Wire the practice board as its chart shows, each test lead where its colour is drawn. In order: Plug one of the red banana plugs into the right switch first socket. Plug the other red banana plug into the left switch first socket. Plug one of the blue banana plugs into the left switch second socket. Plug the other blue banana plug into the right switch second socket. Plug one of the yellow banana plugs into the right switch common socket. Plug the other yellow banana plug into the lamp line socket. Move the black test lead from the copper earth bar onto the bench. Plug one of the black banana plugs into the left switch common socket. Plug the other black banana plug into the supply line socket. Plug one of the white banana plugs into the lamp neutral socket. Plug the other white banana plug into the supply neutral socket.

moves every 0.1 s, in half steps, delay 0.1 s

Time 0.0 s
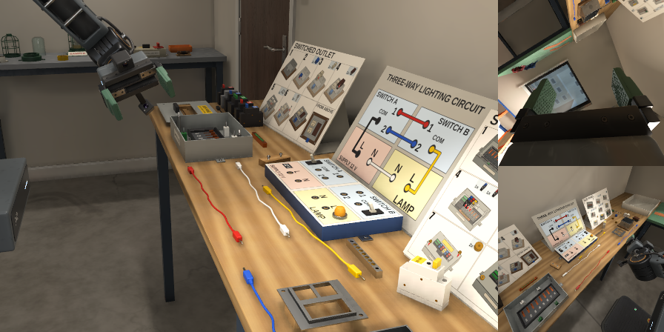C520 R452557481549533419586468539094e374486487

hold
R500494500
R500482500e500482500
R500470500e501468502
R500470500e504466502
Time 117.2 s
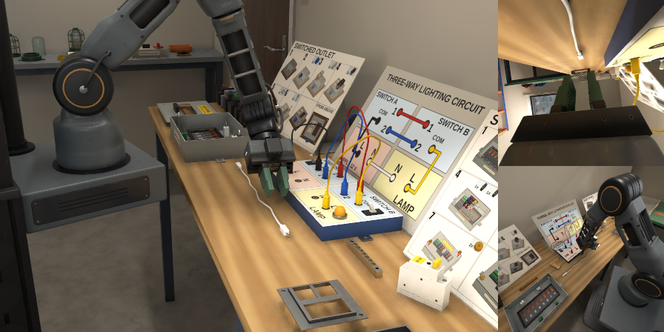C520 R515609496518565426597501525023e470501523

R504508486499498498500
R507516471500496497500
R509524461499496498500
R510530458499496498500
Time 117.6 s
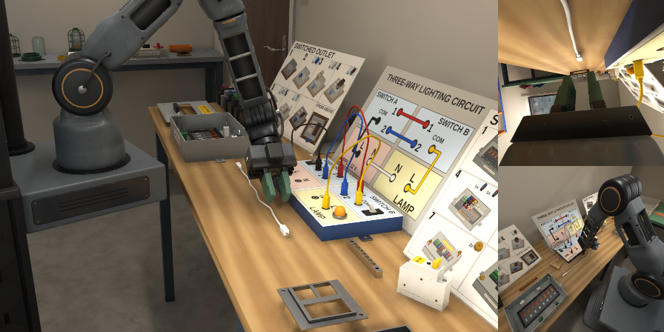C520 R516611492520565427596500527023e472502522

R511536463
R510536468500498500500
R506532479
R503526487
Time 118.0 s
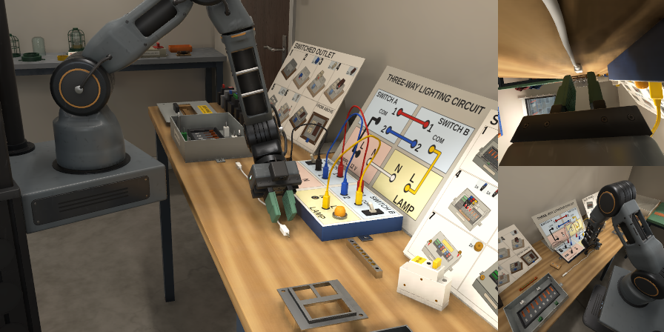C520 R518619484522564426596500528023e477507518

R501518494
R502510499
hold
hold
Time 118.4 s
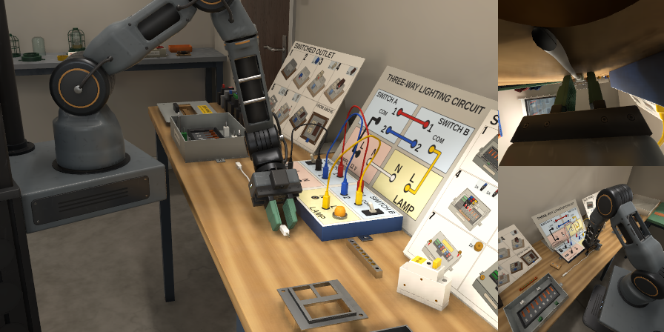C520 R518622483522564426596500528023e480510517

R500504500500500500478
hold
hold
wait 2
R503504500
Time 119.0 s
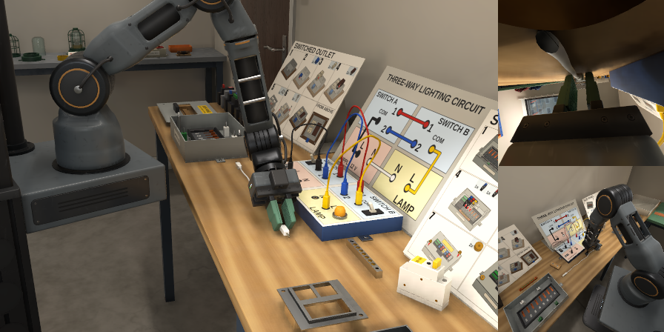C520 R518622483522564426596500528013e480510517

hold
hold
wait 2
R494492499504500502500
R484478500510500502500
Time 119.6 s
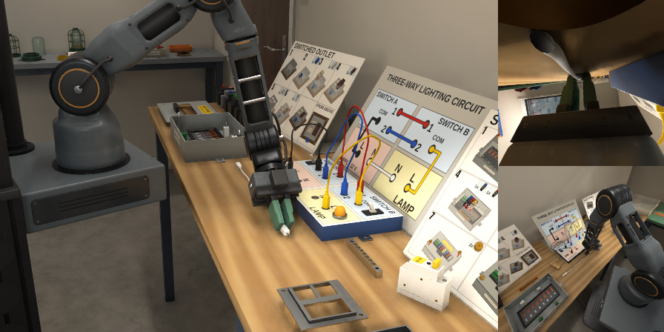C520 R518622483522564426596500528011e480510517

R463466499519500505500
R445464499529500510500
R424462496541502512500
R410464494548506515500
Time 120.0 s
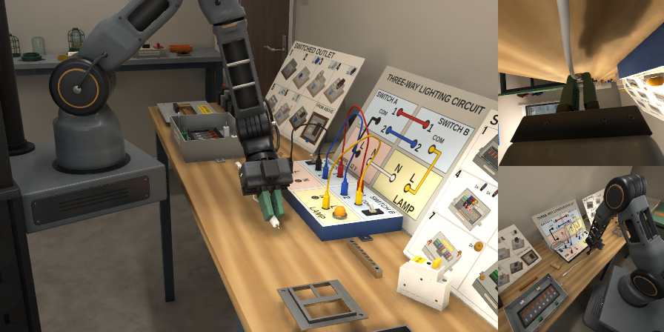C520 R511616483520574435596500529011e472500513

R408470496550506513500
R417476496548506515500
R430480493543506511500
R440484493538506508500
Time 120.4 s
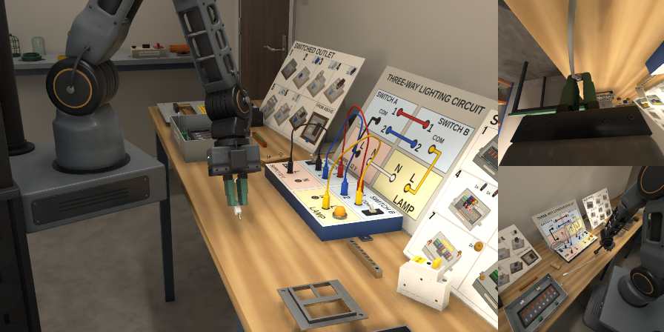C520 R495610482511591461597500526011e453486504

R445486493536506509500
R447488492536508509500
R442488493542512510500
R440486493548516507500
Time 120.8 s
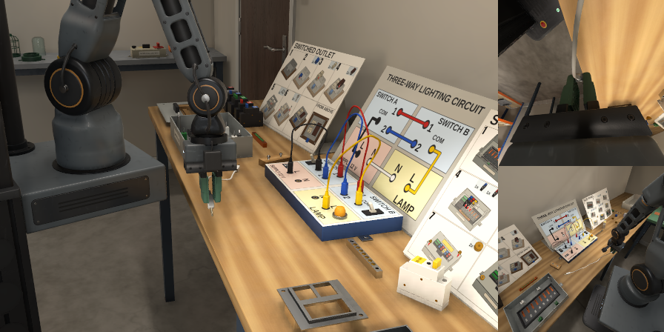C520 R481606480503599487598500521011e442482499

R451484497552524504500
R468486503551530502500
R498490510547536500500
R525492518540542498500
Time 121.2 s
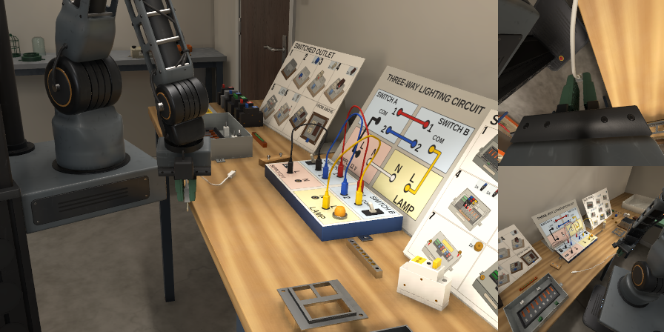C520 R469603478500597526600499503011e437482493

R551492528533548496500
R573494535526552494500
R587496539519552495500
R592496538513548494500
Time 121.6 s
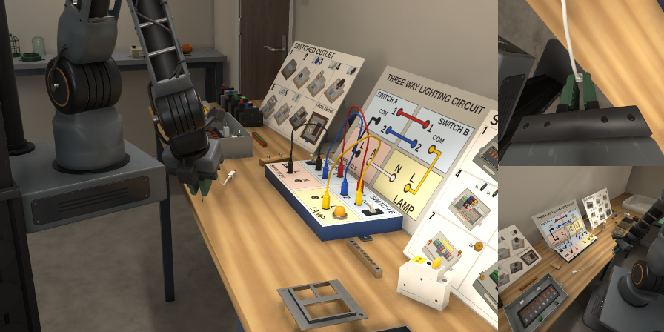C520 R479602484515587547595500469011e441485488

R596498540511546494500
R594500542508544494500
R594502539505544493500
R593502537505542493500
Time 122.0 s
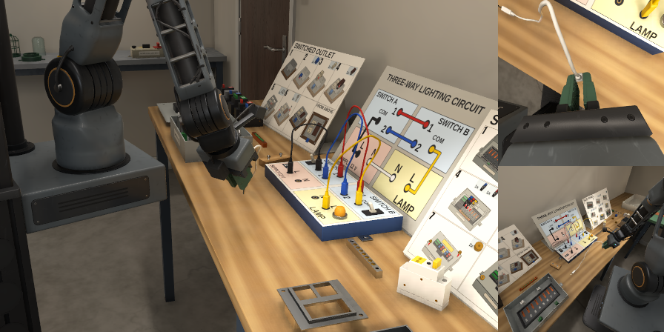C520 R499601492535582546580500439011e447486491

R593506537503538495500
R596508537502536496500
R591510534502534496500
R581512532500528497500
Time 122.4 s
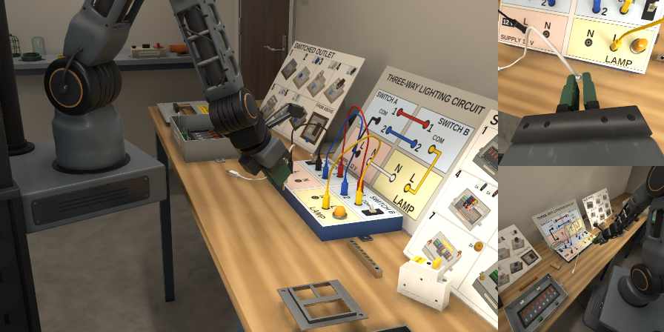C520 R519602500550579536559500419011e455489496

R562514524502520499500
R542516520500512500500
R523514512
R511512507
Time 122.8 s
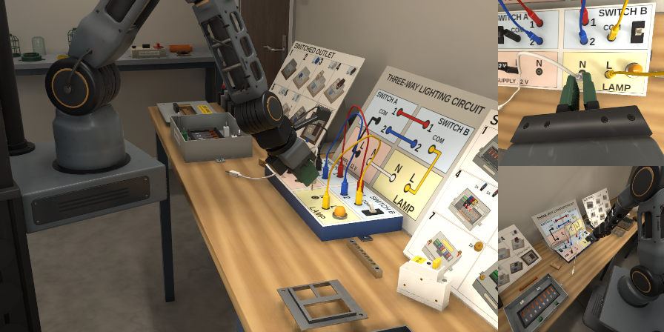C520 R532604505556577529546500411011e463493500

hold
R500504500500500500500
hold
hold
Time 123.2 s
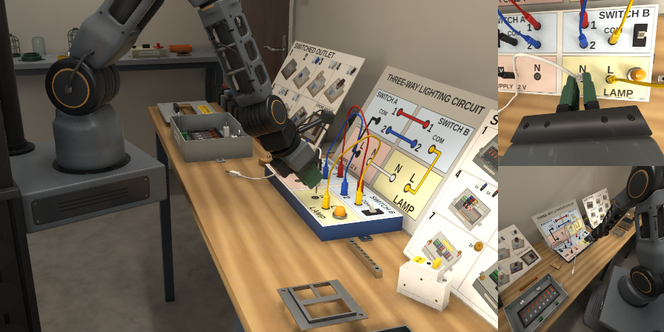C520 R534607506556578528545500411011e465495500

hold
R500502500
R498506501
R496510501
R497510500
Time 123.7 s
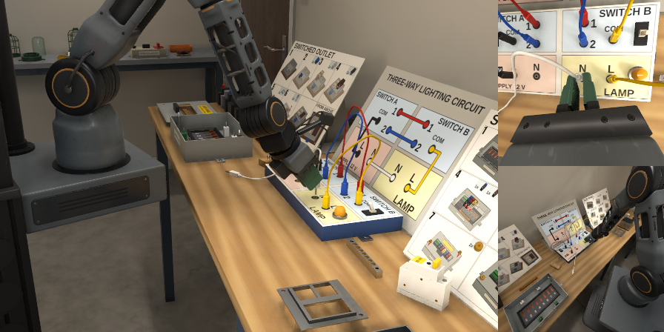C520 R534608507556578528545500411011e465495500

R500510500
R500510500
R500510500
R500510500
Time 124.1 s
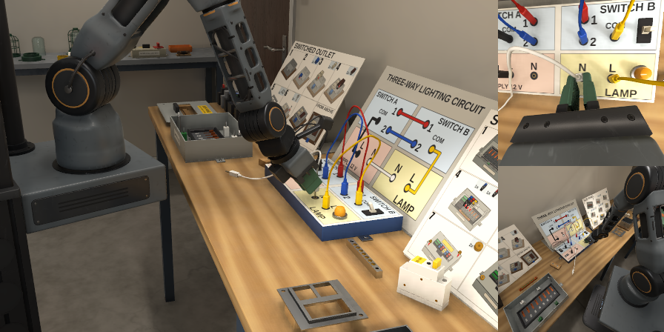C520 R534610507557577528545500411011e467496500

R498512501
R497512500
R498514501
R500514500
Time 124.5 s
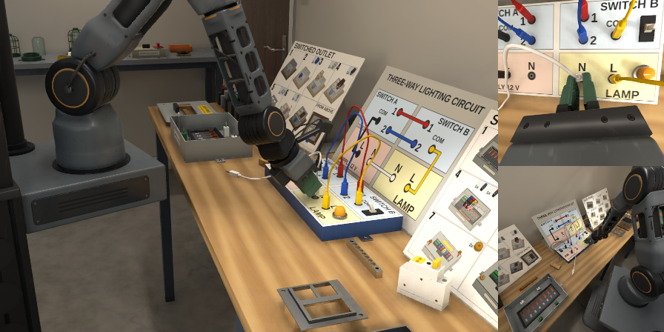C520 R534611507557577528545500411011e468498500

R500514500
R500518500
R500520500
R500520500
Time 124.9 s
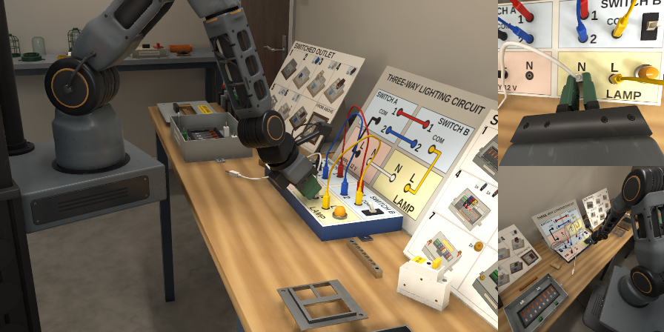C520 R534613507557577529545500411011e469499499

R500520500
R500524500
R500528500
hold
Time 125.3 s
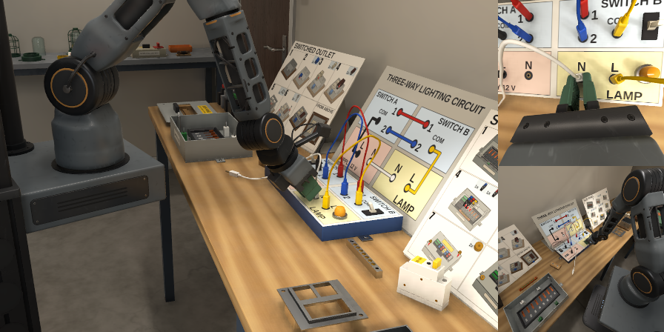C520 R534613507558576529546499411011e470499499

R503502500500500503500
R500502500498502504500
hold
hold
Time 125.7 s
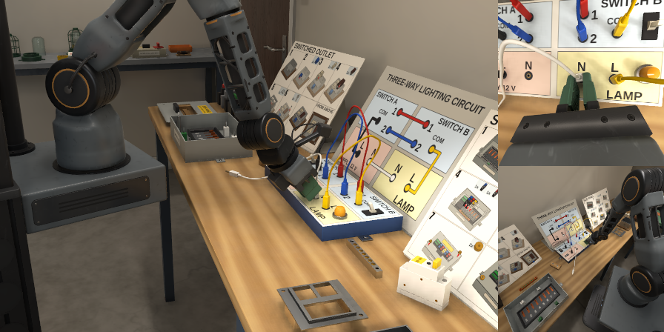C520 R534613507558576529545499411011e470499499

hold
hold
R500502500498500504500
R499502498498500504512
hold
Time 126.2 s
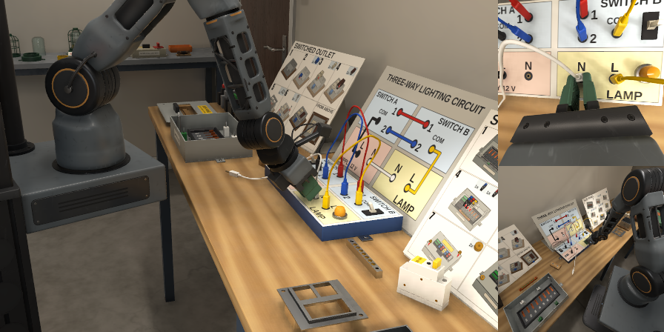C520 R534613507558577528545499411011e470499499

hold
hold
R500502500
hold
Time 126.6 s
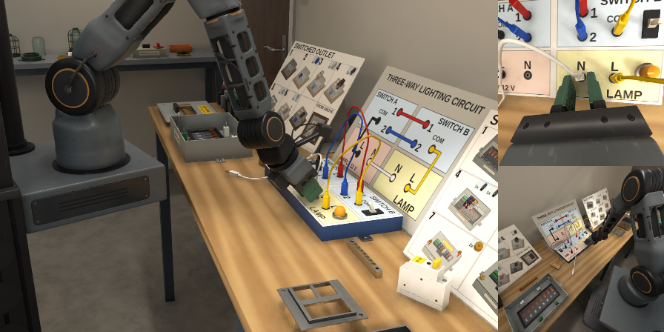C520 R534614506557577528545499411023e470499499

R497500500
R484490493501500502500
R464478485501500504500
R449464485496498511500
R443462490491498520500
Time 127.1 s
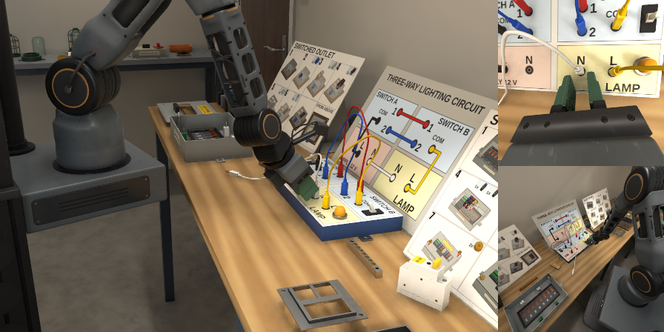C520 R530611505556578528545500411023e467496499

R452470501488498526500
R466484510486498527500
R477492513488502526500
R480496517488504523500
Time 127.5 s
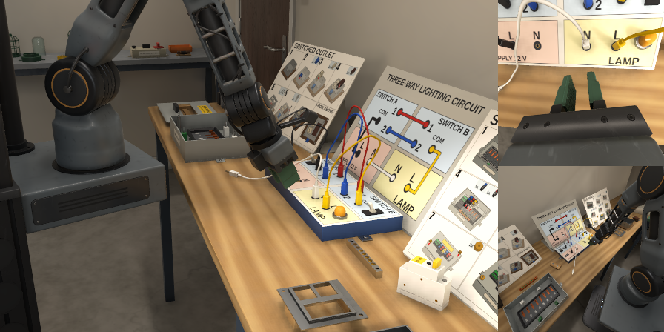C520 R521605504544587523546501411023e457489502

R480498519489508522500
R481500521489512522500
R479502525491518520500
R475506529492524522500
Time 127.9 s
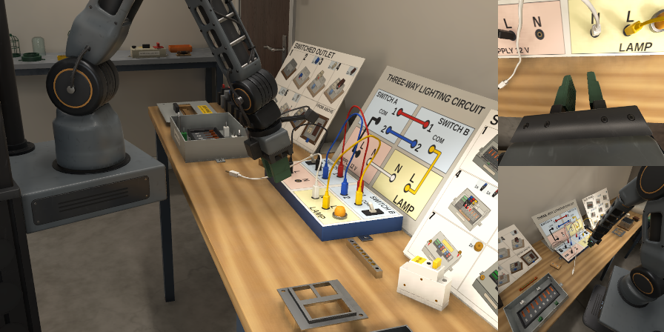C520 R516605508530594514542501409023e455488506

R468508537492532525500
R465510542492542525500
R463512546493548529500
R459512547496550532500
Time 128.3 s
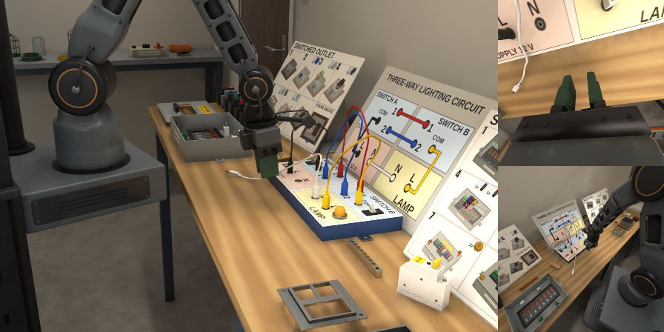C520 R510606516513599503519500402023e455488512

R460510549500550534500
R461506548502550534500
R467504548507548536500
R471504550511546538500
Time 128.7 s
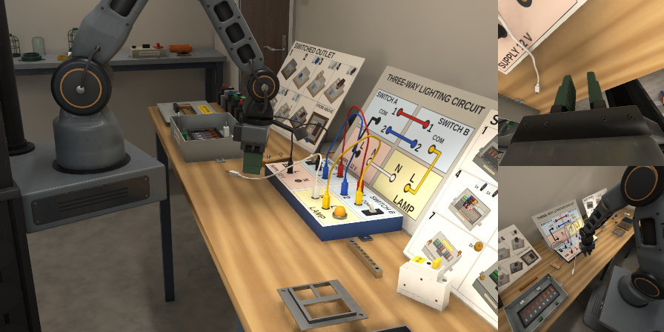C520 R501608526490599501483499401023e458490517

R478502549515544540500
R487498550516544538500
R495496551521544537500
R503494554524544535500
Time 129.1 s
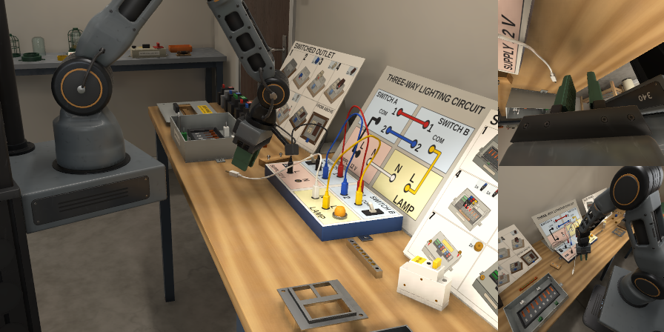C520 R496609537465592517452498412023e465495519

R511494551524538529500
R515496547523534525500
R512502537521526519500
R510510528516520513500
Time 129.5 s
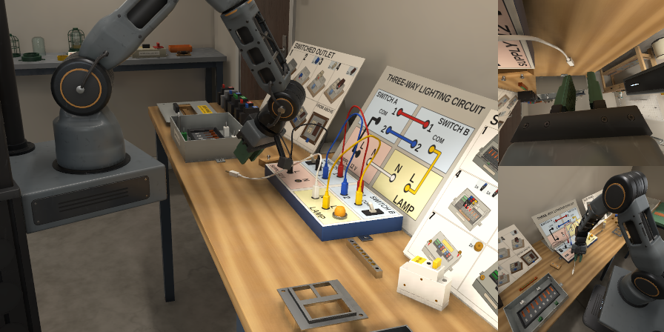C520 R498608548454578543430498429023e472501518

R504510517508510506500
R501506507
hold
hold
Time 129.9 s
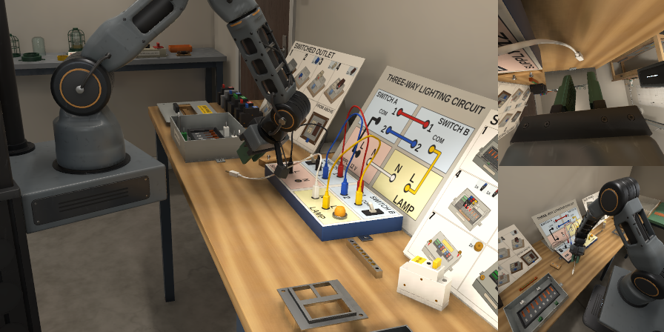C520 R499609552453571552424498435023e475504518

R491508508500500497500
R483518517502500496500
R478526523
R478534526
